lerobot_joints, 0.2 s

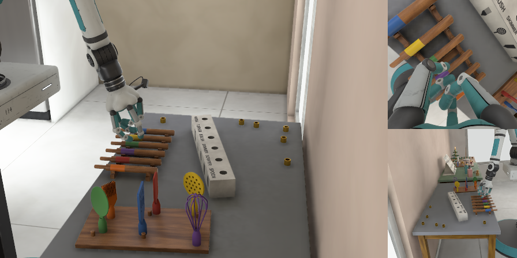R joints -43 24 140 -91 12 -143, 384 235 84, 34 4 -94, 10 -100 0, 37, tips 0 -22 147, -20 7 93, 17 23 147, -17 23 147, -2 0 132. Torso joints 663. Base. Camera 851 -982 669, -21 89 -41, 97 23 0
{"j1.pos": -43.4, "j2.pos": 23.6, "j3.pos": 140.3, "j4.pos": -91.1, "j5.pos": 12.1, "j6.pos": -142.8, "grip.pos": 23, "thumb_x.pos": 0.0, "thumb_y.pos": -22.0, "thumb_z.pos": 146.8, "index_x.pos": -19.9, "index_y.pos": 6.7, "index_z.pos": 93.0, "middle_x.pos": 17.0, "middle_y.pos": 23.2, "middle_z.pos": 146.6, "ring_x.pos": -17.0, "ring_y.pos": 23.2, "ring_z.pos": 146.6, "little_x.pos": -1.8, "little_y.pos": -0.4, "little_z.pos": 131.6, "t1.pos": 663.1, "forward.pos": 0.0, "left.pos": 0.0, "turn_left.pos": 0.0}

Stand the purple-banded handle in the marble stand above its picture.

{"j1.pos": -43.1, "j2.pos": 24.3, "j3.pos": 140.2, "j4.pos": -93.7, "j5.pos": 12.1, "j6.pos": -140.2, "grip.pos": 23, "thumb_x.pos": 0.0, "thumb_y.pos": -22.2, "thumb_z.pos": 146.5, "index_x.pos": -19.7, "index_y.pos": 6.7, "index_z.pos": 93.4, "middle_x.pos": 17.3, "middle_y.pos": 23.4, "middle_z.pos": 146.8, "ring_x.pos": -17.3, "ring_y.pos": 23.4, "ring_z.pos": 146.8, "little_x.pos": 6.2, "little_y.pos": 1.6, "little_z.pos": 126.6, "t1.pos": 663.0, "forward.pos": 0.0, "left.pos": 0.0, "turn_left.pos": 0.0}
